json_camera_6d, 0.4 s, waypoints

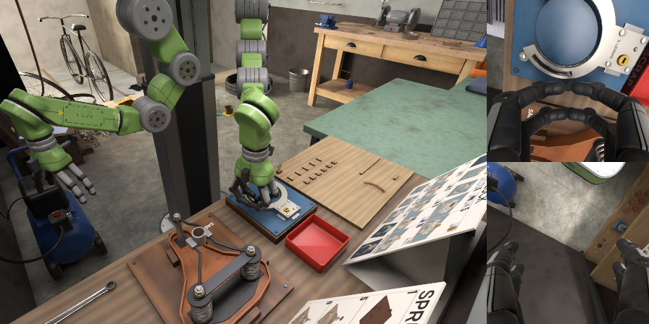R -508 81 774, -1 81 58, 96 17 -22, 126, tips 18 -74 147, 18 74 147, -18 74 147, -18 -74 147. L 25 108 705, -1 82 58, 84 32 -43, 6, tips 19 12 131, 18 -11 131, -18 -6 129, -18 6 129. Base. Camera 1365, 1 -82 -58
{"right": {"position": [-0.508, 0.081, 0.774], "rotation": [0.282, -0.556, 0.782, 0.959, 0.173, -0.223], "gripper": 0.126, "thumb": [0.018, -0.074, 0.147], "index": [0.018, 0.074, 0.147], "middle": [-0.018, 0.074, 0.147], "ring": [-0.018, -0.074, 0.147]}, "left": {"position": [0.025, 0.108, 0.705], "rotation": [0.536, -0.484, 0.692, 0.844, 0.318, -0.432], "gripper": 0.006, "thumb": [0.019, 0.012, 0.131], "index": [0.018, -0.011, 0.131], "middle": [-0.018, -0.006, 0.129], "ring": [-0.018, 0.006, 0.129]}, "base": [0.000, 0.000, 0.000]}

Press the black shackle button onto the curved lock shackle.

{"right": {"position": [-0.508, 0.082, 0.773], "rotation": [0.284, -0.551, 0.785, 0.959, 0.171, -0.227], "gripper": 0.126, "thumb": [0.018, -0.074, 0.147], "index": [0.018, 0.074, 0.147], "middle": [-0.018, 0.074, 0.147], "ring": [-0.018, -0.074, 0.147]}, "left": {"position": [0.031, 0.105, 0.712], "rotation": [0.534, -0.482, 0.695, 0.845, 0.320, -0.428], "gripper": 0.001, "thumb": [0.019, 0.005, 0.127], "index": [0.018, -0.001, 0.125], "middle": [-0.018, 0.000, 0.125], "ring": [-0.018, 0.000, 0.126]}, "base": [0.000, 0.000, 0.000]}
